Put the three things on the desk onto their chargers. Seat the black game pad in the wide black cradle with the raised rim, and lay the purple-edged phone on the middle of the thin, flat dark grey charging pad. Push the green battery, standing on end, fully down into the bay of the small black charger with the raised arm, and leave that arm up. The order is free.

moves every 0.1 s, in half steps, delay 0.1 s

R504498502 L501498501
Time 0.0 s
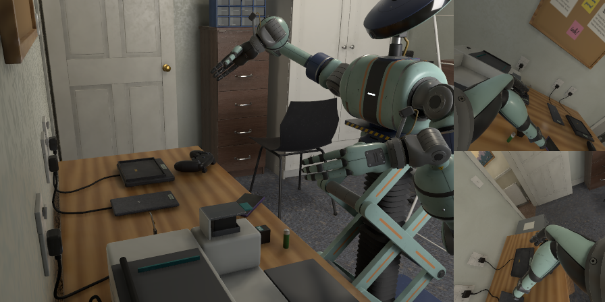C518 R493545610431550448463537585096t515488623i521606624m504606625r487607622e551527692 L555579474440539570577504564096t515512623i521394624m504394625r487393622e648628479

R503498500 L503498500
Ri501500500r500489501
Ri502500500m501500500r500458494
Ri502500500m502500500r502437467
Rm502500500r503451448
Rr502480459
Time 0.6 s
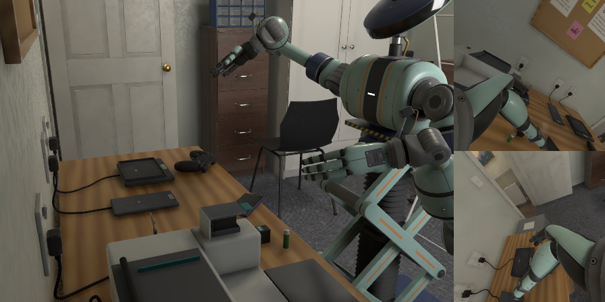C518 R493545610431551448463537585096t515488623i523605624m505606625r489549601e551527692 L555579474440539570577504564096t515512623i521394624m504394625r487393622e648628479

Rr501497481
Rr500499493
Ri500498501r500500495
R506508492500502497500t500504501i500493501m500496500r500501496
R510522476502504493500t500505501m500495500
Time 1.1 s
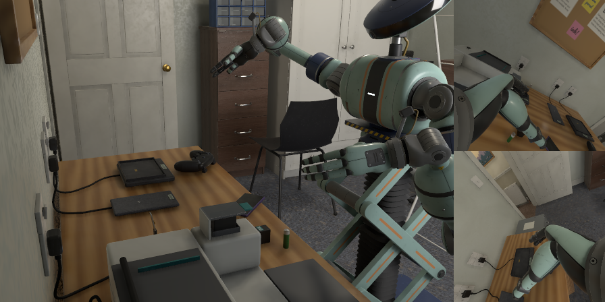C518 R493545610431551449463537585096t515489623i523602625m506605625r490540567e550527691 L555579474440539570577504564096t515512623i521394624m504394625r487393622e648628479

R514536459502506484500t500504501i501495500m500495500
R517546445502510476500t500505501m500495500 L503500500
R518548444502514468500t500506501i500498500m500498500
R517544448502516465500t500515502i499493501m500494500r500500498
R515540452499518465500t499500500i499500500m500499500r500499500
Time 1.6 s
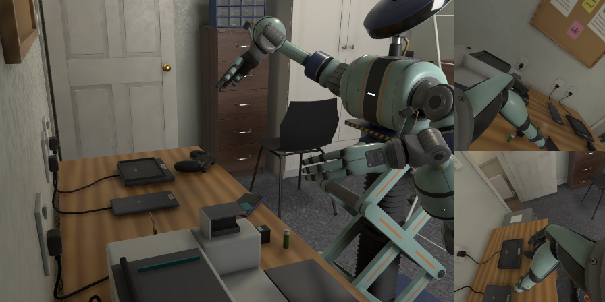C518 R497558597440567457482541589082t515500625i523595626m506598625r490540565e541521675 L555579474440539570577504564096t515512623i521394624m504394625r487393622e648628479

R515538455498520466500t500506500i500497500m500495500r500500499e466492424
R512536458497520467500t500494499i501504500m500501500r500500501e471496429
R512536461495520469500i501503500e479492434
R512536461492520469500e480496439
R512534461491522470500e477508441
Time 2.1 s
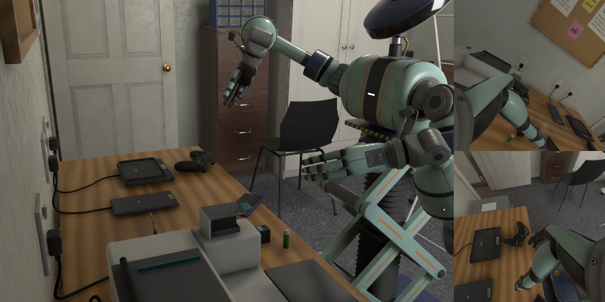C518 R500568587453581464510545589085t515498625i524597626m506597625r490540566e536518662 L555579474440539570577504564096t515512623i521394624m504394625r487393622e648628479

R512536461489524471500
R514536462491526473500
R512536464491528476500
R512536464489530477500
R514536465491530479500
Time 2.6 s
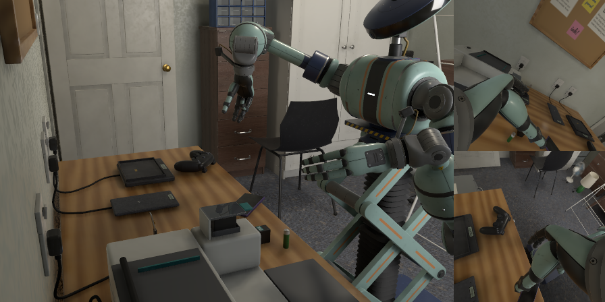C518 R504579575467588467545546576086t515497625i524597626m506597625r490540566e531523649 L555579474440539570577504564096t515512623i521394624m504394625r487393622e648628479

R514536465491530481500
R514536465491532481500
R514534465492534483500
R514534465493536484500
R512534466493534487500
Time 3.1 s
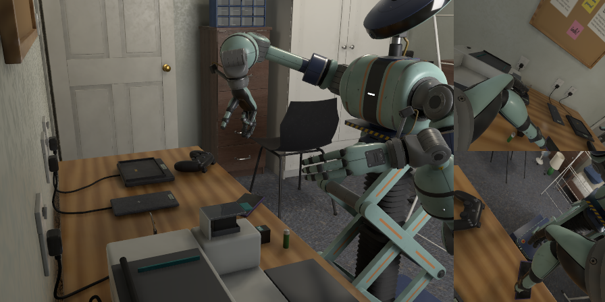C518 R507589565472591470573541554086t515497625i524597626m506597625r490540566e527529641 L555579474440539570577504564096t515512623i521394624m504394625r487393622e648628479

R512534469496534487500
R512534469496536487500
R512534469497536489500
R512534469499536487500
R512532469500536486500
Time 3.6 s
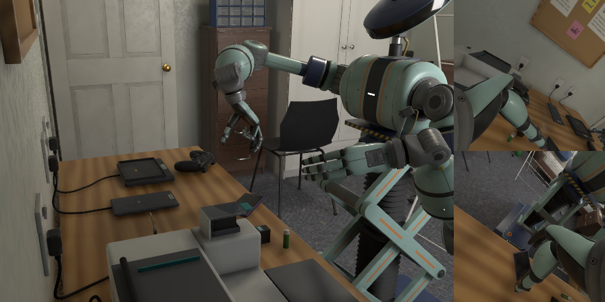C518 R509598558473593476590533529086t515497625i524597626m506597625r490540566e525534636 L555579474440539570577504564096t515512623i521394624m504394625r487393622e648628479

R512532472502536487500
R512532472502536487500
R509532472502536487500
R509534472503536486500
R511534473505534485500
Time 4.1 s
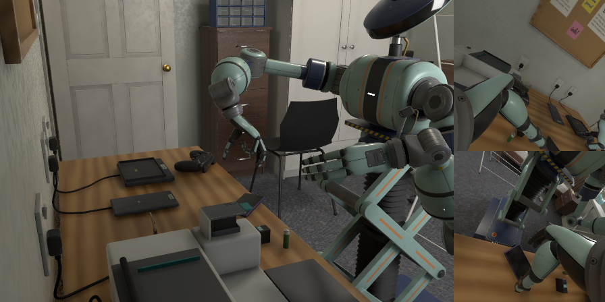C518 R511607550479597486598521497086t515497625i524597626m506597625r490540566e524541630 L555579474440539570577504564096t515512623i521394624m504394625r487393622e648628479

R511536473503534483500
R508538473503534483500
R509544475505532482500
R509548475505532482500
R509548478503526486500
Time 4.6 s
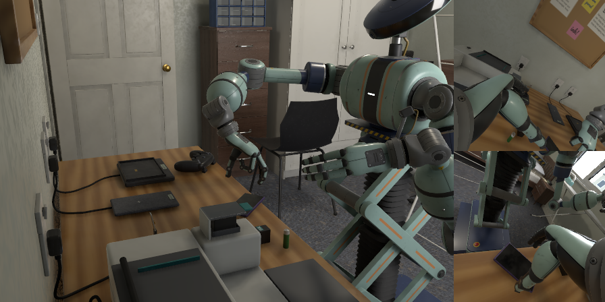C518 R514618543493600496594506467086t515497625i524597626m506597625r490540566e523549624 L555579474440539570577504564096t515512623i521394624m504394625r487393622e648628479

R507542482502518490500
R506528489500508494500
hold
R504500502
hold
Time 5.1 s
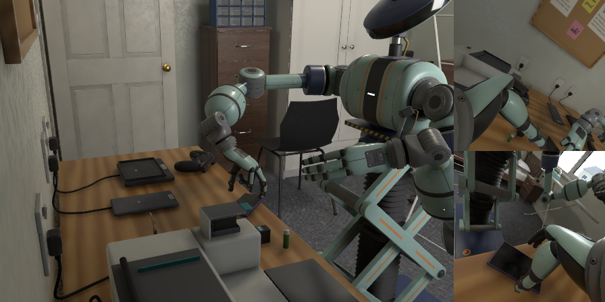C518 R515626539499600498590500457086t515497625i524597626m506597625r490540566e524557620 L555579474440539570577504564096t515512623i521394624m504394625r487393622e648628479

hold
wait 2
R506496503
hold
hold
R503500503t500498500i500501500
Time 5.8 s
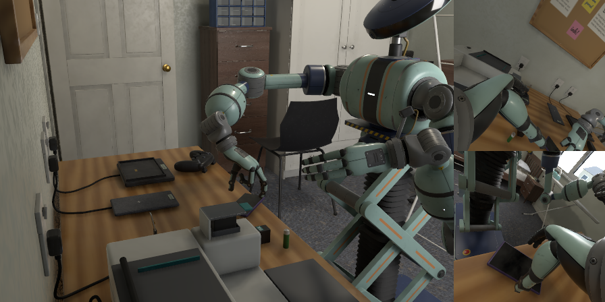C518 R515626539499600497590500457086t515497625i524597626m506597625r490540566e523556620 L555579474440539570577504564096t515512623i521394624m504394625r487393622e648628479

R501516499t500502500i500498500m500498500
R503532494t500504500m500497500
R504538496t501519501i499491501m500491500r500500498
R503532497t500499499i500500499m500499500r500500501
R503524500t500502500i500498500m500498500r500500501
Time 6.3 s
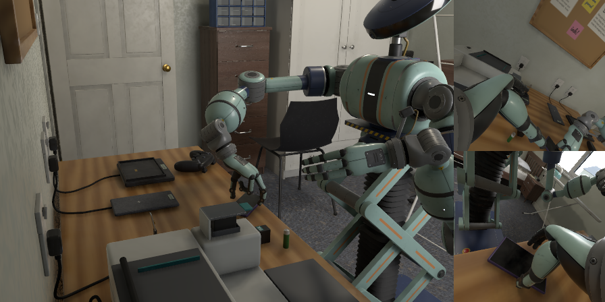C518 R515633538499600498590500457070t515507626i524592626m506591625r490540565e524560619 L555579474440539570577504564096t515512623i521394624m504394625r487393622e648628479

R504518502t499492499i500503499m500504500r500500501
hold
Rt500496499
R503504503
Rm500503500
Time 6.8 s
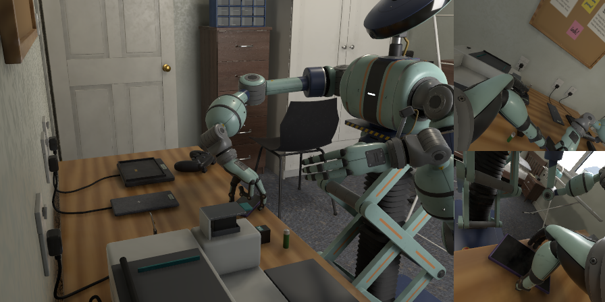C518 R515636538499600497590500457080t515499624i524594625m506593625r490540566e524562618 L555579474440539570577504564096t515512623i521394624m504394625r487393622e648628479

hold
R504504504500500497500
R503506503t500503500i500497500m500499500
R503506503499500499500t500507500i500494500m500493500
Rt500511500i500491500m500489500
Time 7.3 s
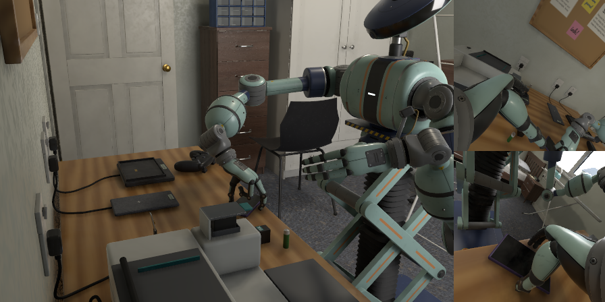C518 R515636538500600497590498457080t515498624i524593625m506594625r490540566e524563617 L555579474440539570577504564096t515512623i521394624m504394625r487393622e648628479

Rt500514500i500490500m500489500
R507506502500498497500t500515500i500489500
Rt500503500i500494500m500503500
Rt501509501i500498500m500498500
Rt501520500i500494500m500492499r500500497
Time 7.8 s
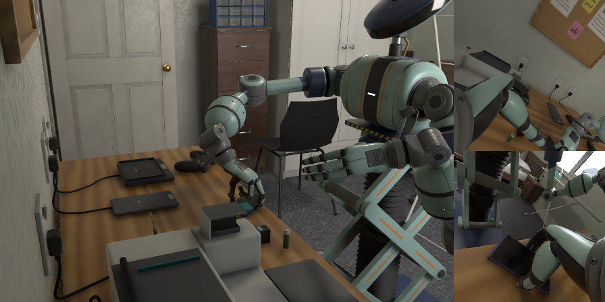C518 R515636538500600497590498457068t515502624i524584625m506586625r490540566e524563617 L555579474440539570577504564096t515512623i521394624m504394625r487393622e648628479

Rt502531498i499488499m500486498
Rt502533497i499486499r500500497
Rt502534497m500487498r500500497
Rt502533497r500500497
Rr500500497
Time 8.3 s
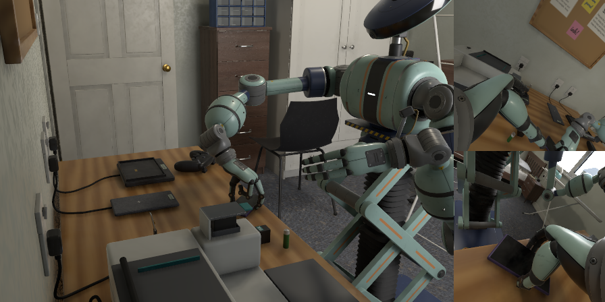C518 R515635538500600497590499457065t515503624i524583625m506583625r490540562e524563617 L555579474440539570577504564096t515512623i521394624m504394625r487393622e648628479

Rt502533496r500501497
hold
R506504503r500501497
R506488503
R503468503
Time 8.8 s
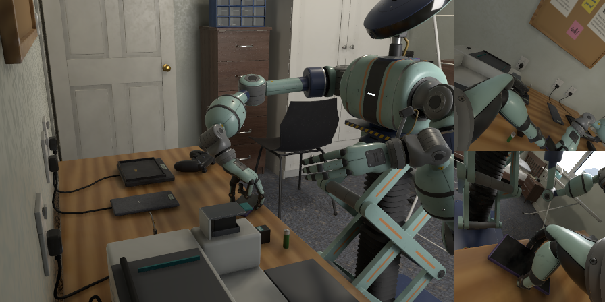C518 R515635538500600497590498457064t515504624i524583625m506583626r490541557e524563617 L555579474440539570577504564096t515512623i521394624m504394625r487393622e648628479

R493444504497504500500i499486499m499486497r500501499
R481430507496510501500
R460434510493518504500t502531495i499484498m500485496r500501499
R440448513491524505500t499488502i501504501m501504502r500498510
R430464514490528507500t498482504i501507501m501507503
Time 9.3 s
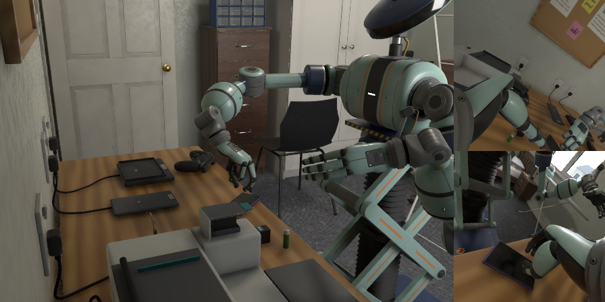C518 R508621539498600493586498449018t517536620i523569624m506569622r490542556e523556622 L555579474440539570577504564096t515512623i521394624m504394625r487393622e648628479

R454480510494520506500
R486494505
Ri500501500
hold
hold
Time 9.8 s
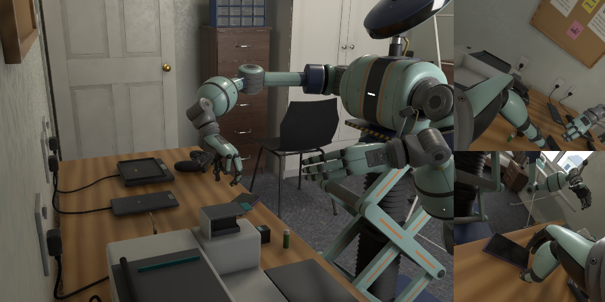C518 R500618540495599490580498440045t515517625i524576625m507576625r490540566e523554626 L555579474440539570577504564096t515512623i521394624m504394625r487393622e648628479

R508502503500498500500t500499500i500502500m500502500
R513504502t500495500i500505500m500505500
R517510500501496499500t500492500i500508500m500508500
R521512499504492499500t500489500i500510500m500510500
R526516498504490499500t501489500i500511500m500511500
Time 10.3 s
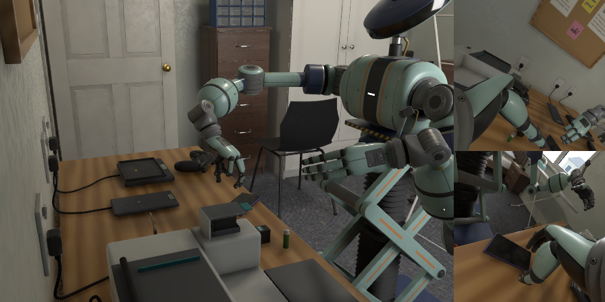C518 R502620540496599491581498442057t514511625i524583625m507583626r490540566e523555626 L555579474440539570577504564096t515512623i521394624m504394625r487393622e648628479

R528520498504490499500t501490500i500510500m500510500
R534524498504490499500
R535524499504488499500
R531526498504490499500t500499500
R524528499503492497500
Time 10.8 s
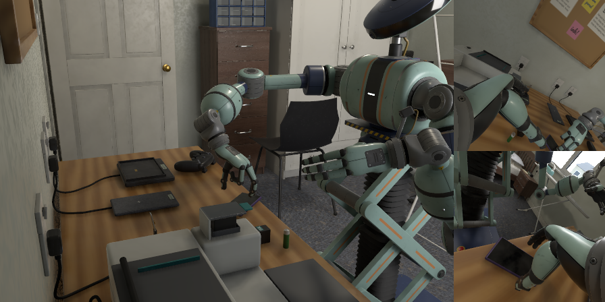C518 R510627539498600495587499451081t515499625i524595625m507595626r490540566e523558622 L555579474440539570577504564096t515512623i521394624m504394625r487393622e648628479

R517526500501494499500
R510524502
R504518502
R504514502
R504510502
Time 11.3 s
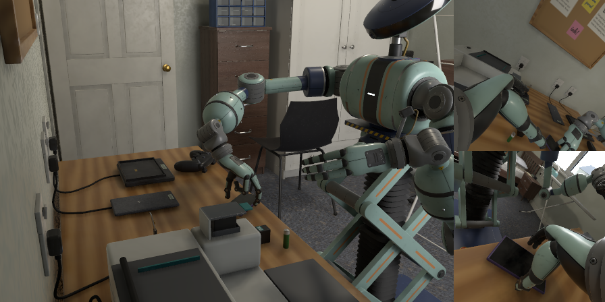C518 R512633539499600495588499453081t515499625i524595625m507595626r490540566e524561620 L555579474440539570577504564096t515512623i521394624m504394625r487393622e648628479

R503510503
R503508503
R504506502
R504506502
R503506503
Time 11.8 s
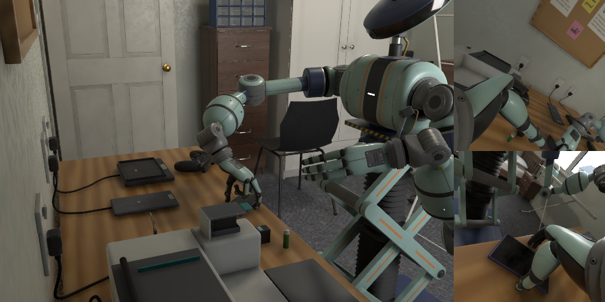C518 R512635539499600495588498453081t515499625i524595625m507595626r490540566e524563620 L555579474440539570577504564096t515512623i521394624m504394625r487393622e648628479

hold
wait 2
R503504503m499500500
R503504503501500501500t500501500i500498500m499499500
Rt500504500i500495500m500495500
Rt500508500i500492500m500491500
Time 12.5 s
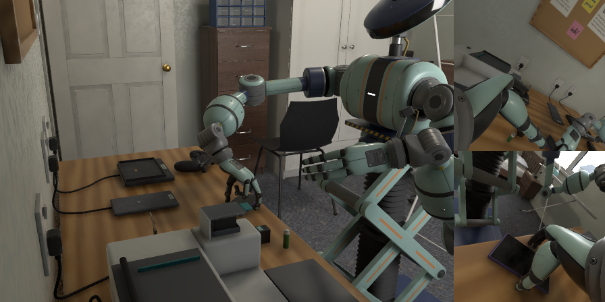C518 R512636539498600496588499453081t515499625i524594625m506595625r490540566e524563619 L555579474440539570577504564096t515512623i521394624m504394625r487393622e648628479

Rt500510500i500489500m500488500
Rt500512500i500488500m500488500
Rt500501500i500497500m500497500
Rt500510500i499497500m500496499r500500499
Rt501522499i499493500m500491498r500500497
Rt502530498i499488500m500487498
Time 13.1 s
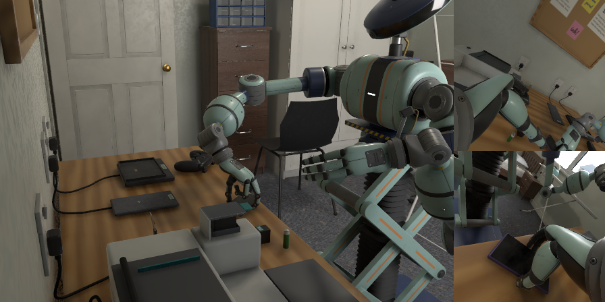C518 R512635539499600496588499453067t515504624i524586625m506585625r490540566e524563619 L555579474440539570577504564096t515512623i521394624m504394625r487393622e648628479

Rr500500497
Rt502530496i499485499m499484497r500500497
hold
Rr500500497
R503502503
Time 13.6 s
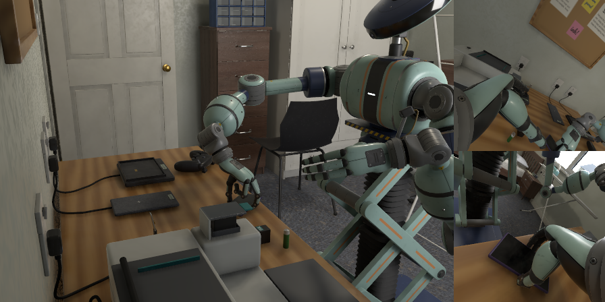C518 R512635539498600496588499453064t515506625i524586625m506585625r490540560e524563619 L555579474440539570577504564096t515512623i521394624m504394625r487393622e648628479

R503486503r500501497
R500466503
R484448507497508503500
R464442509493516504500m500484497r500501499
R443454513491524505500
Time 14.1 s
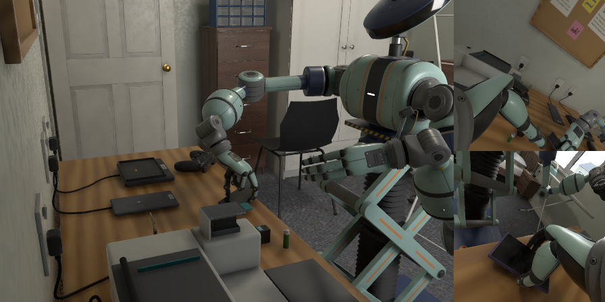C518 R509628539497600495587500450064t515506624i524586625m506585625r490541557e523560621 L555579474440539570577504564096t515512623i521394624m504394625r487393622e648628479

R428470514490528507500
R419482514488532508500
R420488515488532508500
R420492515488532511500
R420494515490532512500
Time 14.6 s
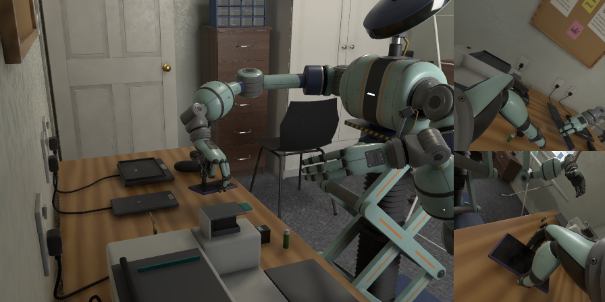C518 R488623542488598487570499429064t515506624i524586625m506585625r490542556e522558628 L555579474440539570577504564096t515512623i521394624m504394625r487393622e648628479

R420496515491532511500
R422500514493532513500
R423504512493532513500t500529496r500501499
R428508514494530511500
R443510513496522510500
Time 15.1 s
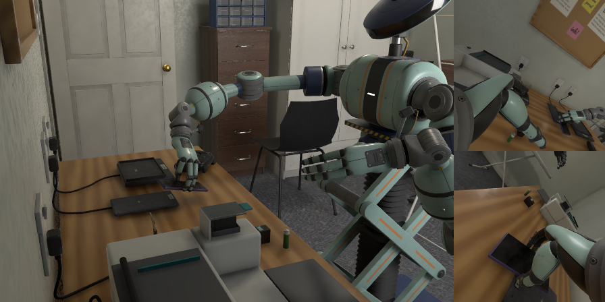C518 R462624545473595485544499410064t515506624i524586625m506586625r490543556e523561627 L555579474440539570577504564096t515512623i521394624m504394625r487393622e648628479

R463510510497514508500
R486506505
hold
hold
hold
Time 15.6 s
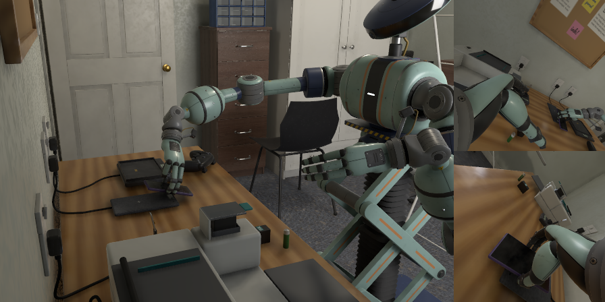C518 R456626546469594486538499408064t515506624i524585625m506586625r490543556e523564624 L555579474440539570577504564096t515512623i521394624m504394625r487393622e648628479

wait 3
R508494503
hold
R511494503
hold
Rt502529497i499486499
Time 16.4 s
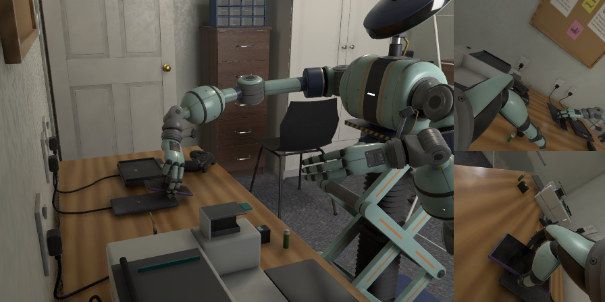C518 R456626546469594486538499408064t515506624i524585625m506586625r490543556e523564624 L555579474440539570577504564096t515512623i521394624m504394625r487393622e648628479

R508500500
R509510497500500497500
R511518497
R513518502
R513508505500502500500
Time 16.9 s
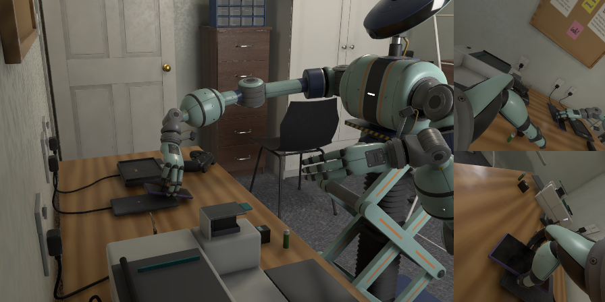C518 R455629545471595486538498408064t515506625i524585625m506585625r490543556e524566620 L555579474440539570577504564096t515512623i521394624m504394625r487393622e648628479

R514500506
hold
hold
hold
R511496506t501515499i499493500m500492499
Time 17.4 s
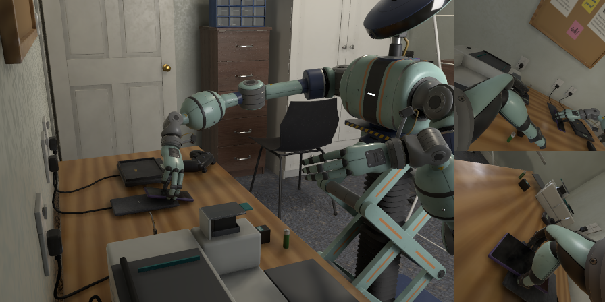C518 R456630545471595486538498407064t515506625i524585625m506585625r490543556e524567619 L555579474440539570577504564096t515512623i521394624m504394625r487393622e648628479

Rt499500500i500499500m500499500
Rt500499500i500501500m500501500
hold
Rt500501500i500501500m500501500
Rt500499500i500501500m500502500
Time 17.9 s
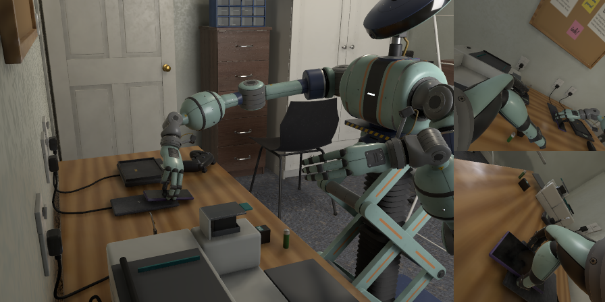C518 R455631545471595486538498407068t515504624i524587625m506586625r490543556e524567619 L555579474440539570577504564096t515512623i521394624m504394625r487393622e648628479

Rt500496500i500504500m500504500
Rt500497500i500505500m500505500r500499503
Rt500499500r500499505
Rr500499505
Rr500499505
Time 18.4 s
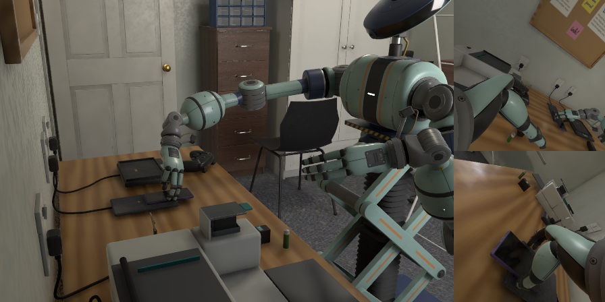C518 R455630545471595486538498407075t515501625i524592625m506592625r490542559e524567619 L555579474440539570577504564096t515512623i521394624m504394625r487393622e648628479

Rr500499505
Rr500499504
hold
Rr500499501
R515492505
R520488506
